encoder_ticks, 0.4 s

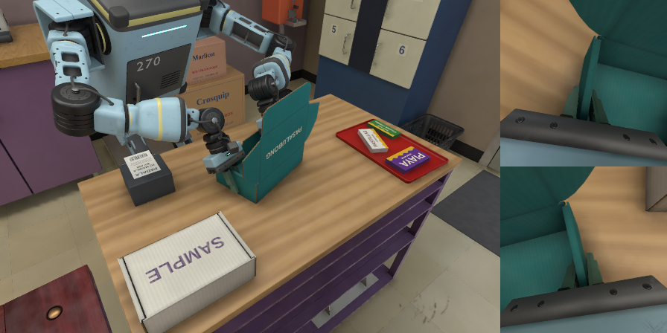R joints 107 30 -100 94 51 -65 75, 606 -128 24, 47 1 -88, 2 -100 0, 14. L joints 95 27 -83 96 43 -78 73, 593 104 35, 47 -1 -88, 4 -100 3, 18. Torso joints 387. Base. Camera 1073 -582 624, -53 57 -63, 74 67 0
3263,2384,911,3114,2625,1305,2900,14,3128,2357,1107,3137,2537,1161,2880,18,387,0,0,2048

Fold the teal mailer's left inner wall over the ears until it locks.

3259,2386,908,3116,2616,1309,2905,13,3130,2348,1101,3132,2527,1149,2886,8,387,0,0,2048
